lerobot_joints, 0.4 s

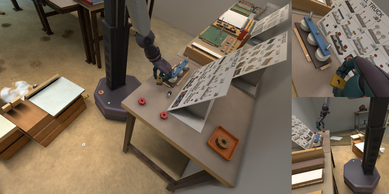R joints 50 76 25 99 -112 -14 24, 478 -91 905, 1 0 -100, 71 71 0, 25, tips 15 26 124, 24 66 125, 7 66 125, -10 41 57, -22 41 51. Torso joints 926. Base. Camera 790 -553 1412, -39 49 -78, 62 77 17
{"j1.pos": 49.8, "j2.pos": 75.5, "j3.pos": 25.2, "j4.pos": 99.3, "j5.pos": -111.8, "j6.pos": -13.9, "j7.pos": 23.9, "grip.pos": 26, "thumb_x.pos": 15.1, "thumb_y.pos": 26.1, "thumb_z.pos": 124.1, "index_x.pos": 24.2, "index_y.pos": 65.6, "index_z.pos": 125.1, "middle_x.pos": 6.7, "middle_y.pos": 66.0, "middle_z.pos": 125.1, "ring_x.pos": -9.6, "ring_y.pos": 41.4, "ring_z.pos": 56.8, "little_x.pos": -21.6, "little_y.pos": 41.3, "little_z.pos": 51.4, "t1.pos": 926.3, "forward.pos": 0.0, "left.pos": 0.0, "turn_left.pos": 0.0}

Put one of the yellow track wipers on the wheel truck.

{"j1.pos": 69.6, "j2.pos": 95.8, "j3.pos": 58.6, "j4.pos": 112.5, "j5.pos": -130.5, "j6.pos": 30.1, "j7.pos": 33.5, "grip.pos": 11, "thumb_x.pos": 17.0, "thumb_y.pos": 45.0, "thumb_z.pos": 118.0, "index_x.pos": 22.7, "index_y.pos": 55.3, "index_z.pos": 122.3, "middle_x.pos": 6.1, "middle_y.pos": 56.8, "middle_z.pos": 121.9, "ring_x.pos": -10.6, "ring_y.pos": 42.5, "ring_z.pos": 55.6, "little_x.pos": -21.3, "little_y.pos": 41.1, "little_z.pos": 51.5, "t1.pos": 925.8, "forward.pos": 0.2, "left.pos": 0.0, "turn_left.pos": 0.0}
